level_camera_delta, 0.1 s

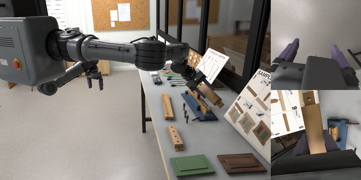R 342 406 965, 70 71 5, -71 71 -5, 44. L -312 544 1445, 0 100 0, 87 0 -50, 94. Base. Camera 578, -1 37 93, 100 4 0

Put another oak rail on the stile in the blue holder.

R503486515524522492491 L500500500 B500500500
